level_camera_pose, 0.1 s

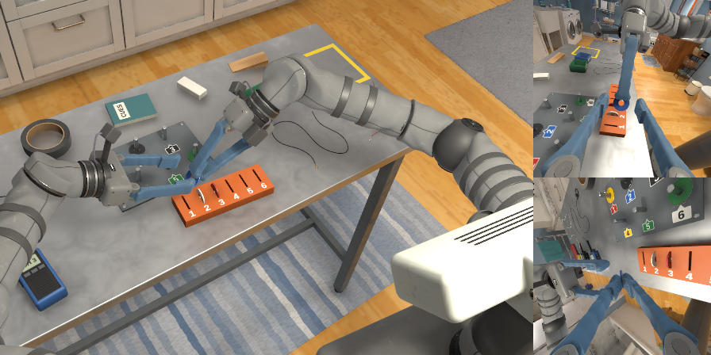R -44 874 705, -63 67 -38, 60 74 30, 2. L -83 862 684, 81 38 44, 48 -3 -87, 52. Camera 1005, 8 78 62, 100 -10 0
R489719426437567462560574530002 L479715421581538544548497413052

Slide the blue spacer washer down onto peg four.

R489719426437567462560574530000 L481717422
